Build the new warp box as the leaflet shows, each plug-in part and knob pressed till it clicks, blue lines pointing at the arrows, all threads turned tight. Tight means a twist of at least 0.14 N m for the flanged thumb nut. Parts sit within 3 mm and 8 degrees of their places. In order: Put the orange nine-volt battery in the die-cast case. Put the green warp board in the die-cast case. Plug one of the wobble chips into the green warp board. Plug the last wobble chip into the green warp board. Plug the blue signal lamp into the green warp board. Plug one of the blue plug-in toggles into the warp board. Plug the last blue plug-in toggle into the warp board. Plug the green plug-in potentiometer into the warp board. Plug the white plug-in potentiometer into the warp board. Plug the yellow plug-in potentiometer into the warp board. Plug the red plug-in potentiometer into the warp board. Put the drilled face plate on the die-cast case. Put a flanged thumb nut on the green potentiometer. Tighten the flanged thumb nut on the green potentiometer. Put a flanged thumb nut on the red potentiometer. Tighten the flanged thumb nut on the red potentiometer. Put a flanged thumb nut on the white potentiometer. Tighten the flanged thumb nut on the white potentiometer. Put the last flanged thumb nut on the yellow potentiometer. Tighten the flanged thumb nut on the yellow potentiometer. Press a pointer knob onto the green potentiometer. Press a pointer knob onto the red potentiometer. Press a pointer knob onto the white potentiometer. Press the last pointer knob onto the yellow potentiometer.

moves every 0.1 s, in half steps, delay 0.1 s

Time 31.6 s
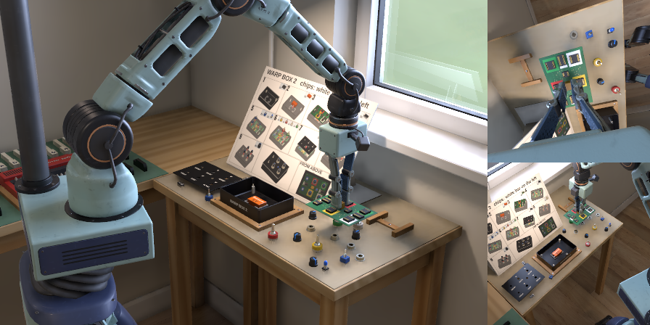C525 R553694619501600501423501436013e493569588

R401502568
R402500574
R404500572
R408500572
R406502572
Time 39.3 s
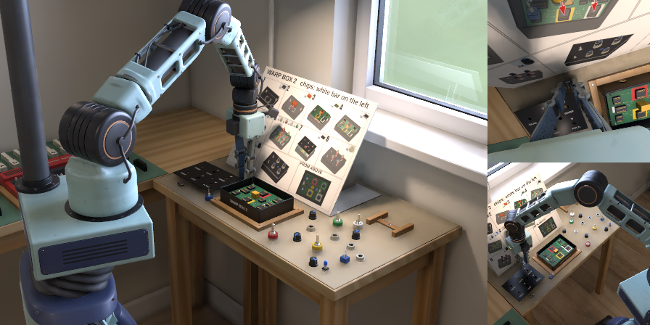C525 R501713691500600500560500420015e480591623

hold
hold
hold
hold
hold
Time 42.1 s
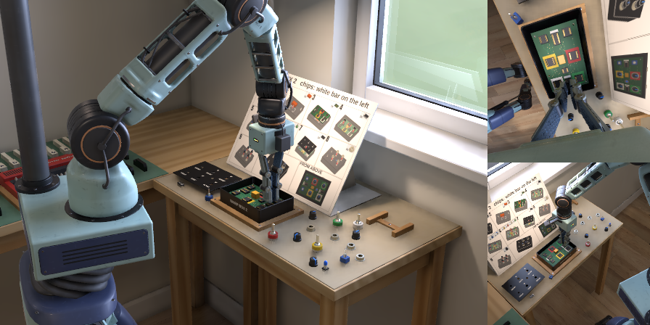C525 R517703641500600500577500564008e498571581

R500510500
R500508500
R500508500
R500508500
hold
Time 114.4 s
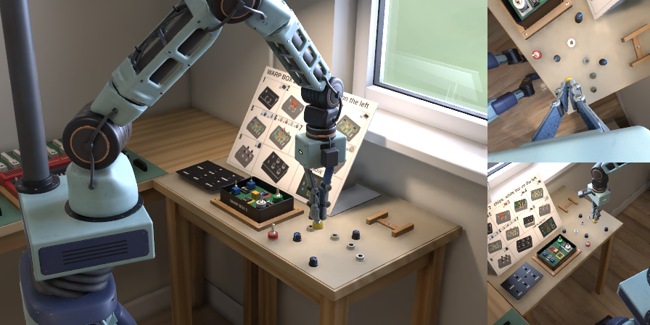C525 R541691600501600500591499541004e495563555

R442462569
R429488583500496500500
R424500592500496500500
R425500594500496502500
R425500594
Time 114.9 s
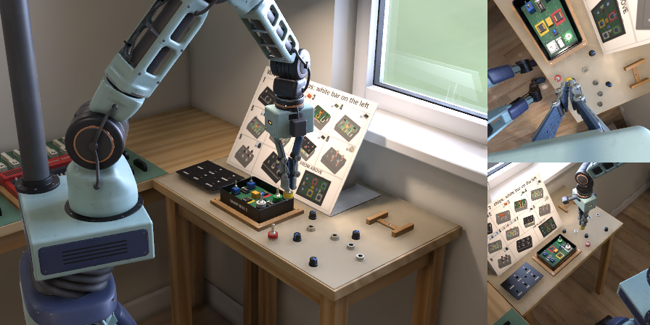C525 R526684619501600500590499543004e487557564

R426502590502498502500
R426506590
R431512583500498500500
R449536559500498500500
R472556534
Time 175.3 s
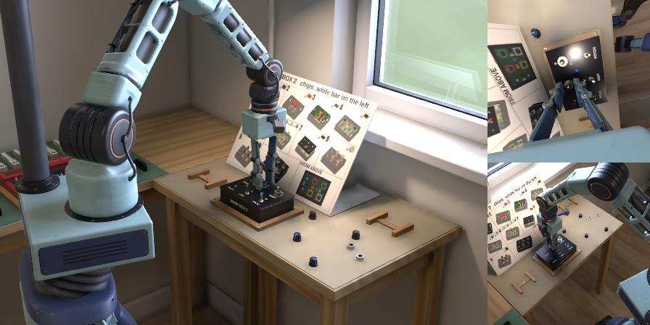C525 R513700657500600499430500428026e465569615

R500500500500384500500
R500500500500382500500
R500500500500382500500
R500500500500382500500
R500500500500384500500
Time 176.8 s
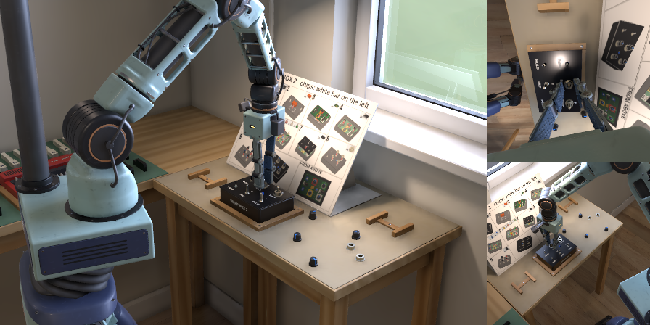C525 R513700656500600500551500586026e492572594

R500500500500380498500
R500500500500380500500
R500502498500382500500
R500500500500392500500
R498500500500430500500
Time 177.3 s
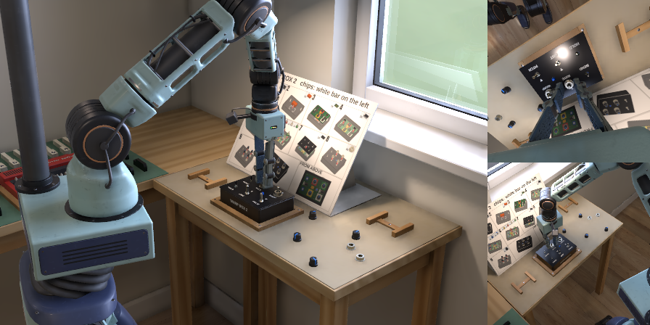C525 R513700656500600500455500589026e500577587

R500500500500484500486
R500500500500546500500
R500500502500596500500
R502500500500618500500
R502500500500620500500
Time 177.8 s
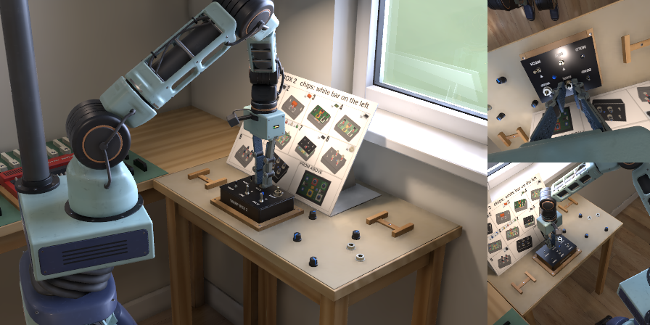C525 R513700657500600500450500586017e500577588

R502500500500620500500
R502500500500618500500
R502500500500618500500
R502500498500618500500
R502500498500618500500
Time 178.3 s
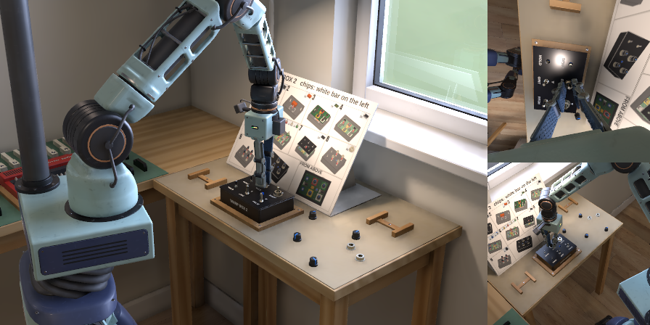C525 R513700657500600500556500583017e491572594

R502500498498620500500
R502500498498620500500
R502500498500616500500
R502500498500618500500
R502500498500618502500
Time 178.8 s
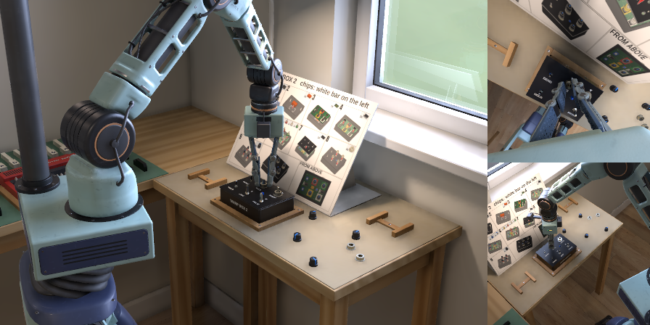C525 R513700657500600500599500485017e482569601

R502500498500620502500
R500500498498618502500
R500500498498616500500
R500500500500616500500
R500500500500618500500
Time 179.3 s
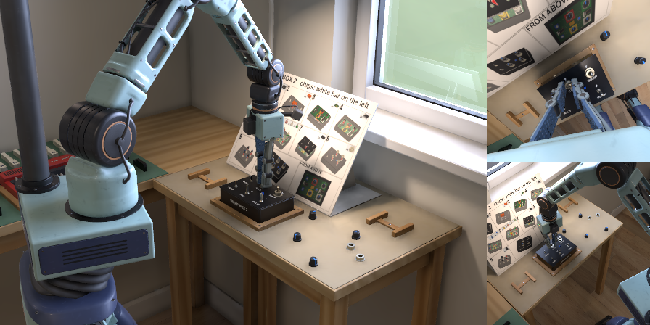C525 R513700657500600500529500404017e473568608

R500500500500620500500
R500502500500618500500
R500502500500618500500
R500502500500616500500
R500502500500618500500
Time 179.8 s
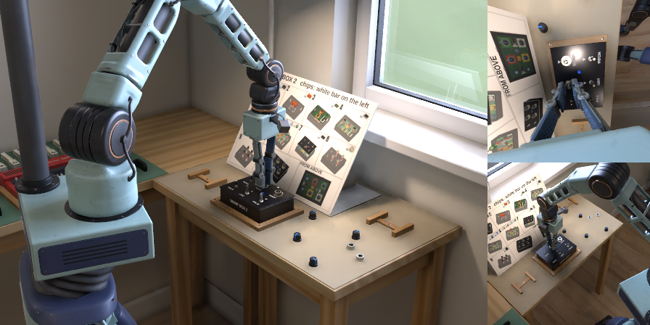C525 R513700656500600500426500433017e465569615

R500502502500618500500
R502502502500616500500
R502502502500618500500
R502502502500610500500
R502502502500568500500
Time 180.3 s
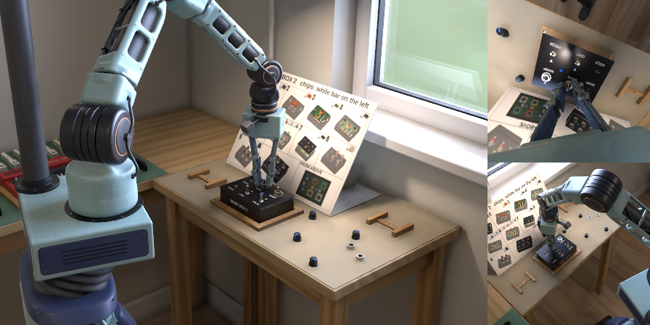C525 R513700656500600500407500537017e455573622

R502502502500522500500
hold
hold
R500500500500500500500
hold
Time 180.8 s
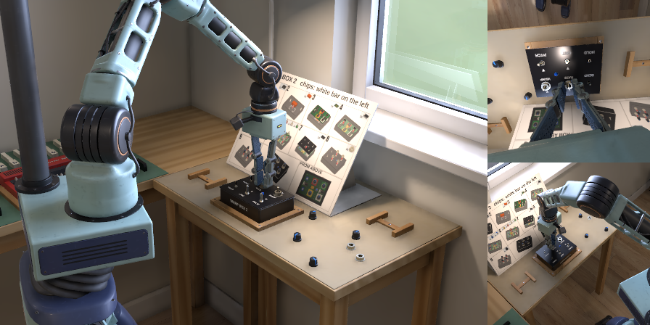C525 R513700656500600499423500564017e453574624

hold
hold
R502500500502474500510
R502502502502444500509
R502502502500416500500
R500500500498394500500
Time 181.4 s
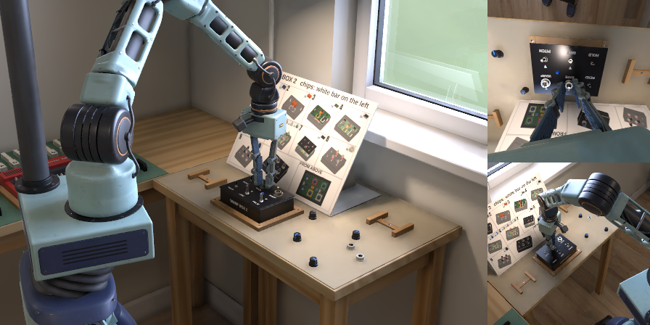C525 R513700656500600500412500547024e455573623

R500498500500384498500
R500500500500382498500
R500500500500382500500
R500500500500384500500
R500498500500384500500
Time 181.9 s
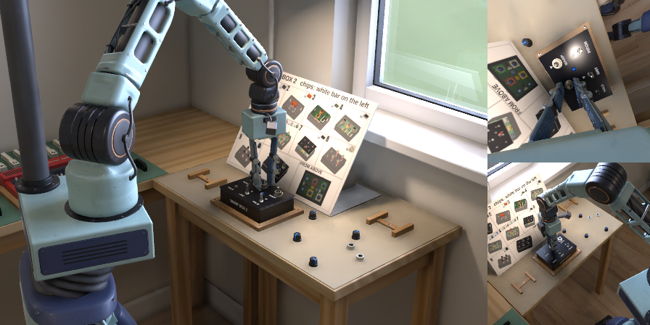C525 R513700657501600500411500455026e463570616

R500500500500382500500
R500500500500384500500
R500500498500380500500
R500500498500382500500
R500500500500384500500
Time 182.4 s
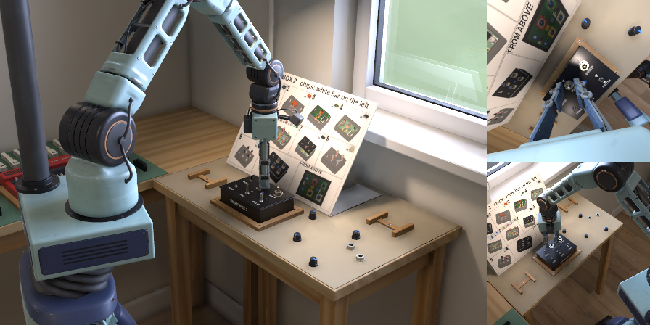C525 R513700656500600500512500401026e472568609

R500500500500384498500
R500500500500382498500
R498500500500384500500
R500500500500384500500
R500500500500382500500
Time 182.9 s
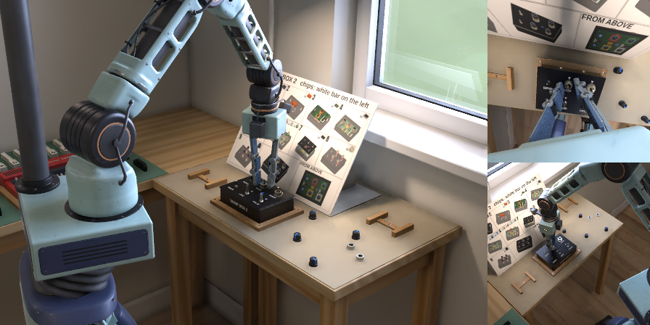C525 R513700657500600500594500467026e481568602

R500500500500384500500
R500500500500382498500
R500500498500382498500
R498502498500382500500
R500502500500384500500
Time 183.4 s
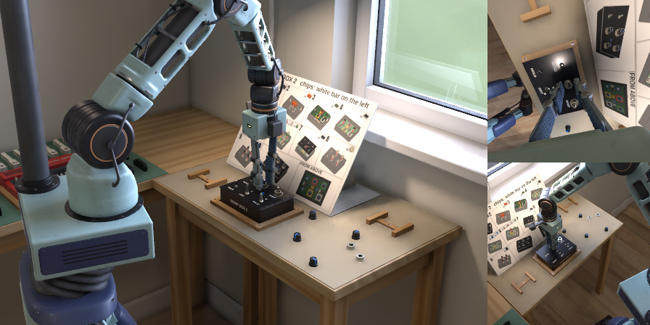C525 R513700656501600500570500571026e490571595

R500500500500382498500
R500500500500384498500
R500500500500384500500
R500500500500382500500
R500500500500384500500
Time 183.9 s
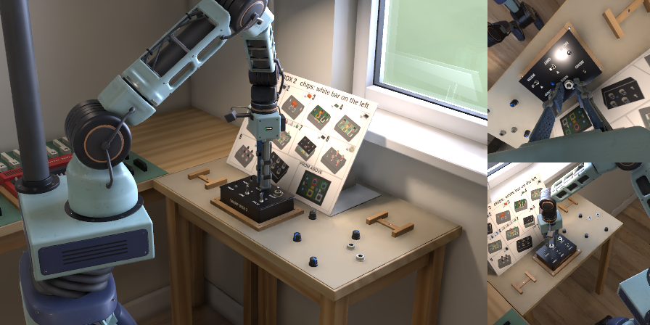C525 R513700656500600500467500594026e499576589

R500500500500392500500
R500500500500432500500
R500500500500486500486
R498502500500546500500
R500502500500594500500
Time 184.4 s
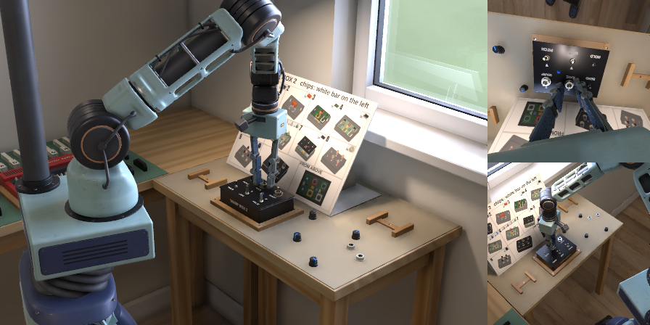C525 R513700656500600500413500549023e504581584

R502500500500616500500
R502500500500618500500
R502500500500618500500
R502500500500618500500
R502500500500618500500
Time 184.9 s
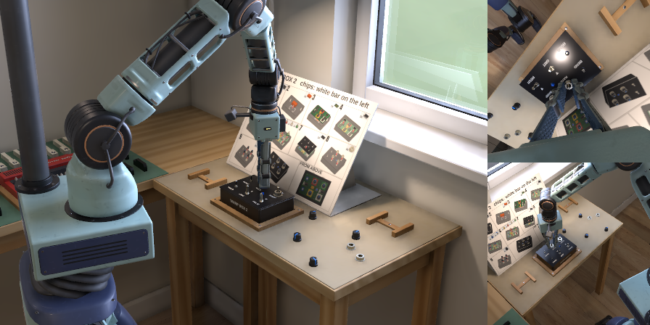C525 R513700657500600500484500599017e496575590

R502500500500616500500
R502500500500620500500
R502500500498618500500
R502500498498616500500
R502500498500618500500
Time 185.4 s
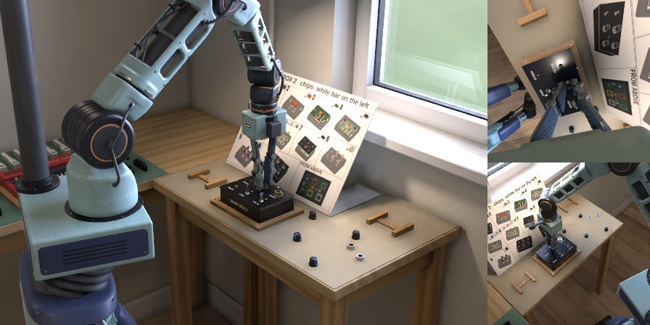C525 R513700657500600500582500557017e487570597

R502500498500620500500
R502500498500618502500
R502500498500618502500
R502500498498616500500
R500500500498618500500
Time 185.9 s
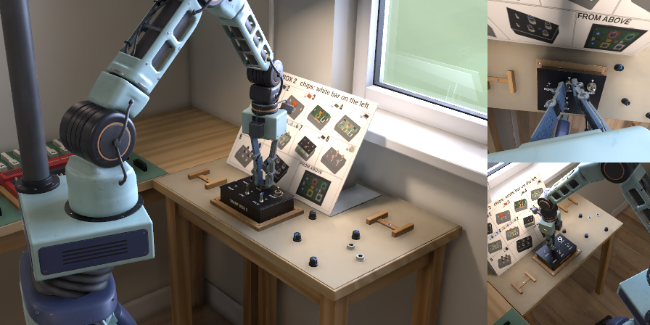C525 R513701657500600501582500442017e479568604

R500500500500618500500
R500500500500616500500
R500500500500618500500
R500500500500616500500
R500502500500616500500
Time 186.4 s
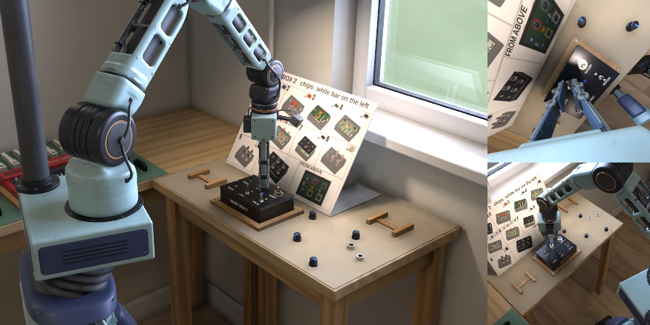C525 R513701656500600500495500400017e470568611

R500502500500616500500
R500502500500616500500
R502502500500618500500
R502502500500618500500
R502502500500616500500
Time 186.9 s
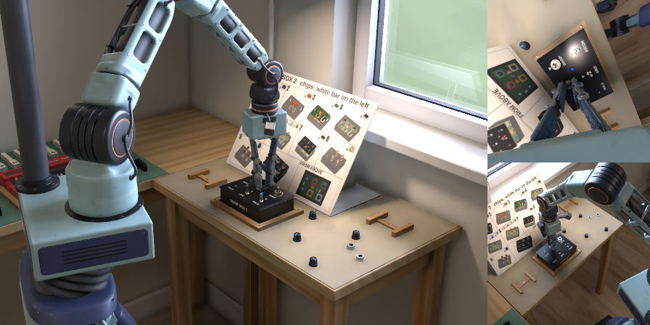C525 R513701656500600500404500472017e461571618

R502502502500610500500
R502502502500570500500
hold
hold
hold
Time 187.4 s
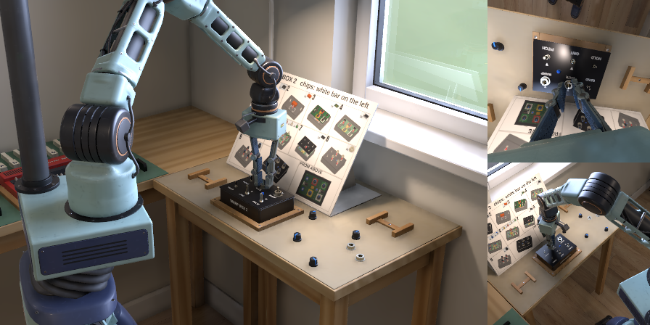C525 R513701656500600500410500544017e455573623

R502502500500506500490
R502502500500512500500
R502502500500512498500
R502502500500508498500
R502502500500506500500
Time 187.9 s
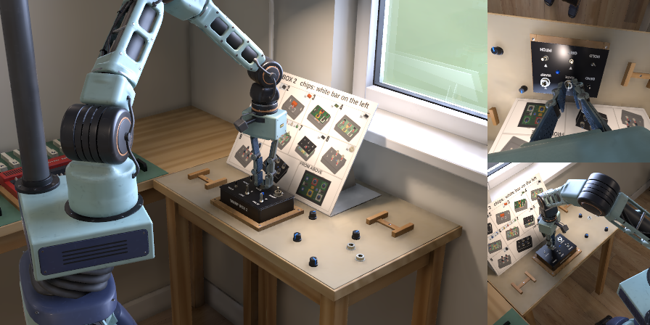C525 R513701657500600500413500550017e454574623

R502502500500506500500
hold
hold
R502502500500500500510
hold
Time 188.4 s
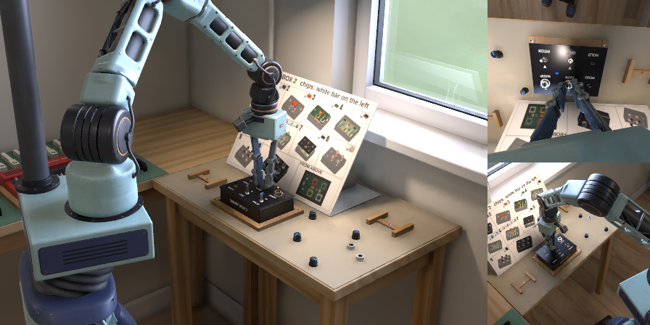C525 R513701657500600500415500553016e454574624

hold
hold
hold
hold
R500480498
R505460493500498500503
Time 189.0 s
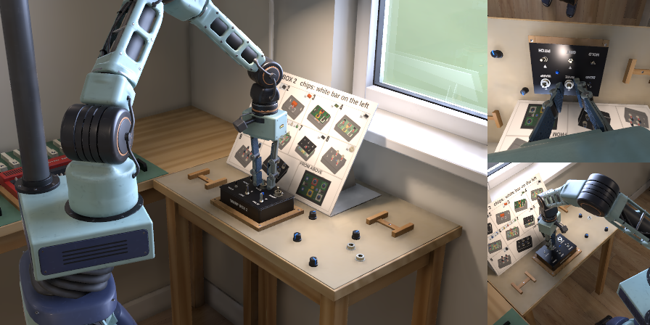C525 R513701657500600500416500553027e454574624

R525450471500492500500
R548454446500482500500
R568472425500464500500
R580490414500444500500
R582500412500424500500
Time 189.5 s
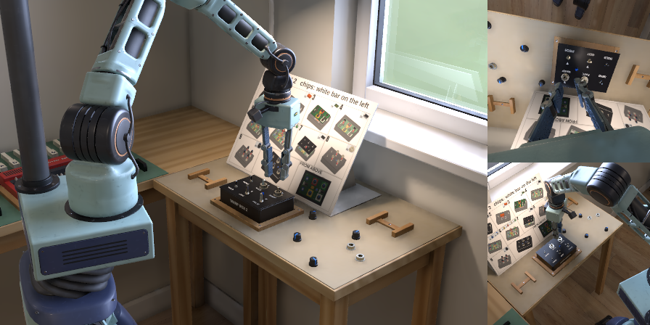C525 R522690646500600500408500540030e459567616

R582500410500408498500
R582500410498398498500
R582500412498398498500
R582500410500398498500
R580502410500400498500
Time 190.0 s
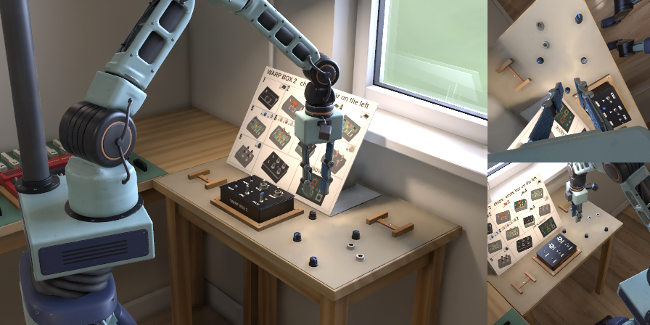C525 R543690624500600500406500466030e479566601

R569516423500416498500
R557534437500432500500
R534544464500452500500
R512542486500472498500
R502524500498488498500
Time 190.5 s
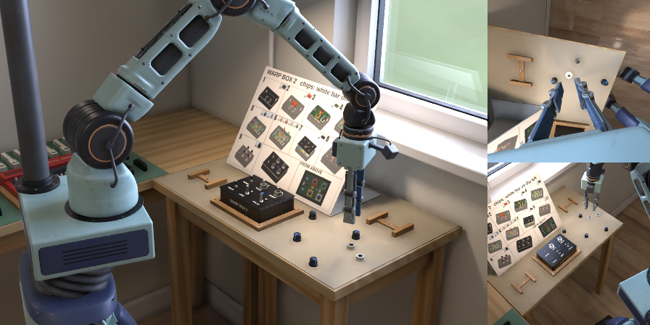C525 R562696602499600501460500408030e495571588

R500506500500496498500
hold
hold
hold
hold
hold
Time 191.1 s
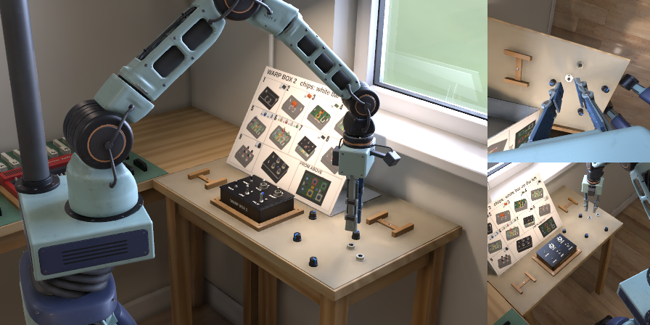C525 R562699602500600500466500406030e496572587

R500514500
R498530502
R498546502
R498554502
R500548500
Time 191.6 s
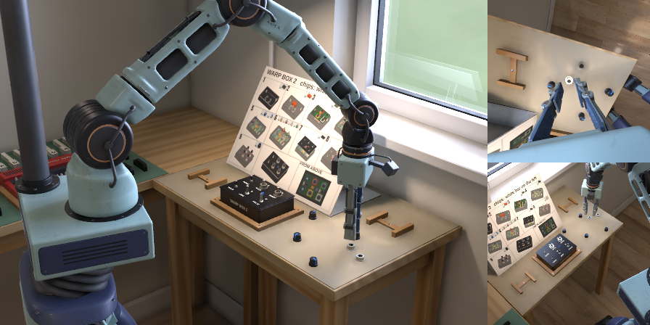C525 R561707603500600500466500406030e498575588

R500534500
R500518500
hold
hold
R500500498500500500479
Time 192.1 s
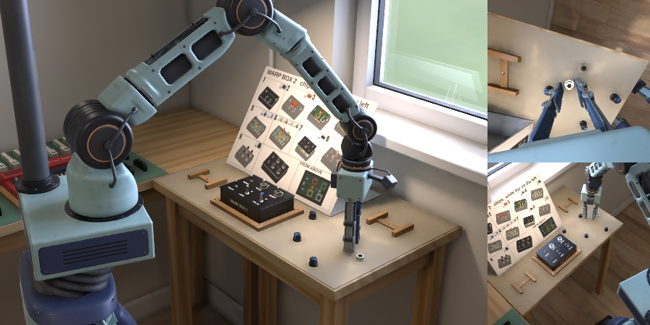C525 R561713603500600500466500406030e501580590

hold
R500500500
hold
hold
hold
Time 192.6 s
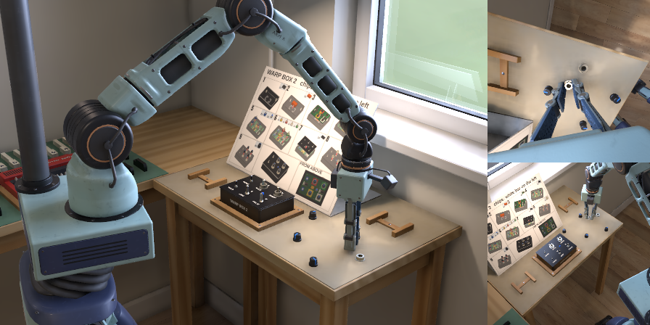C525 R561713603500600500466500406017e501580589

hold
hold
R500480500
R498460500500496500500
R498448500498478500500
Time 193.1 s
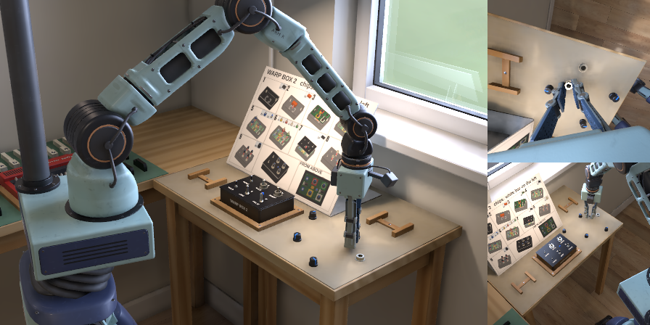C525 R561712603500600500466500406016e500579589

R498446500498454500500
R500444500500424500500
R496440502500402500500
R483446510498394500500
R468456520498392500500
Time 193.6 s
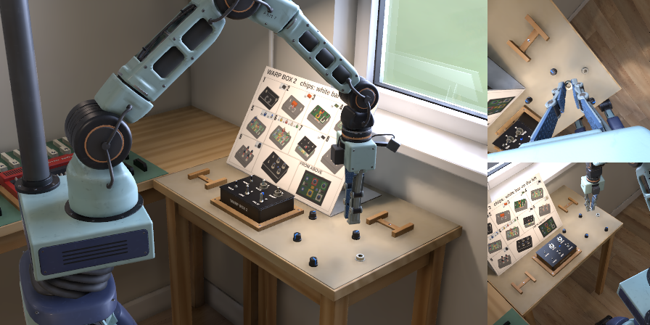C525 R561696603501600500520500402016e496570582

R455474530498392500500
R448488537500390500500
R444498539500390500500
R442500539498392500500
R442502539498390500500
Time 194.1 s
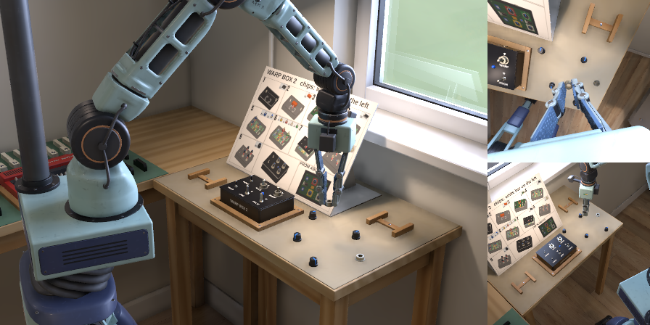C525 R547690612501600500597499477016e491563576

R443500541500390502500
R444500539500392502500
R444500539500390500500
R442500539500392500500
R442500539500392500500
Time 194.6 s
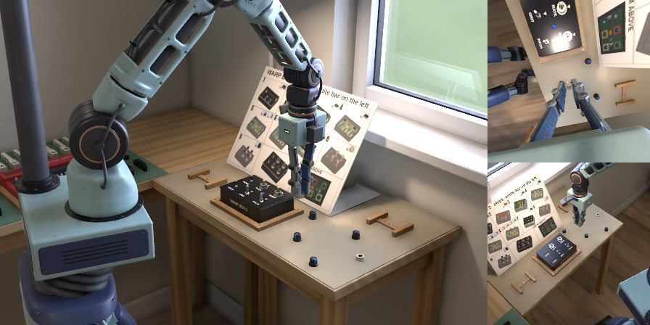C525 R532690623501600500568500573016e489561574

R442502537500390500500
R444502537500390502500
R446502537500392502500
R450504534500392500500
R459510529502392500500
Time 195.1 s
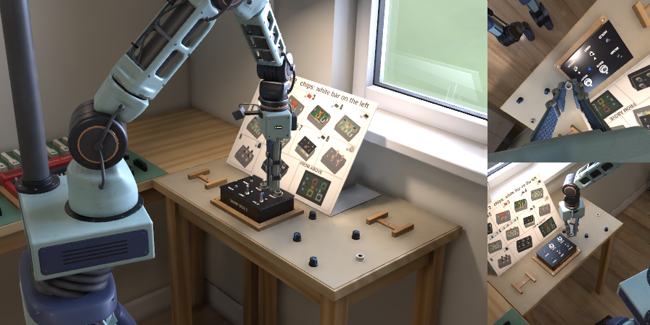C525 R516690633500600500471500596016e491562573

R470516520502400500500
R483518510500424500500
R495516505500450500500
R498510502500476500500
hold
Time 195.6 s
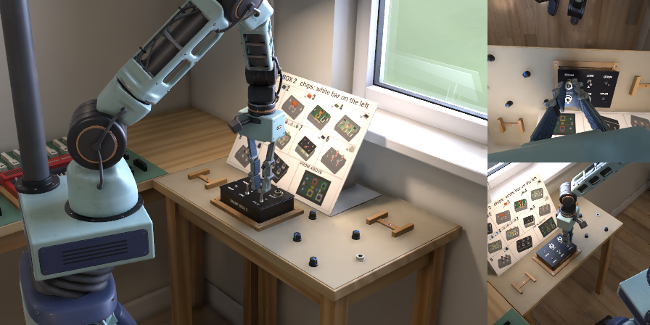C525 R511694637500600500415500553016e496567572

hold
R500500500500500500500
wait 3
R502502500
R502506500
R500514500
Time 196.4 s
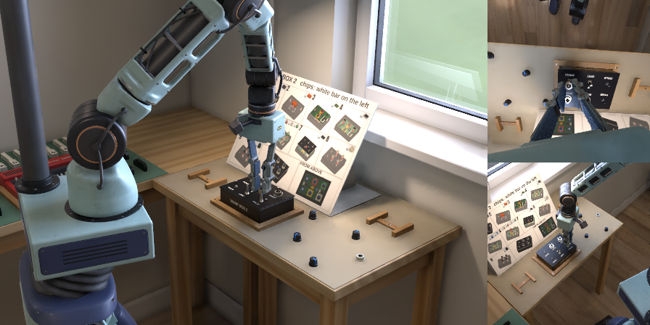C525 R511695637500600500415500552016e497567572

R500518500
R500520500
R500520500500504500505
R500514500500524500500
R500508500500548500500
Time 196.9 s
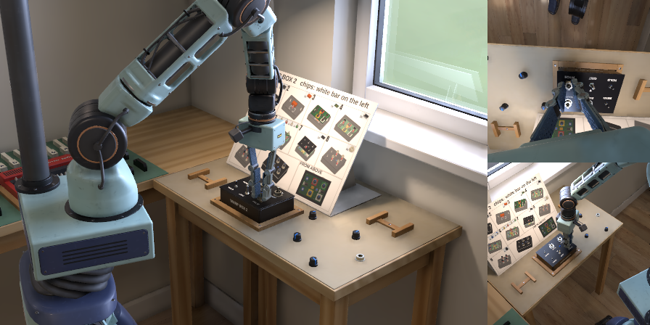C525 R511700637500600500417500555017e499570574

R500504500500580500500
R502504500500604500500
R502504500500612500500
R502504500500614500500
R502504500500616500500
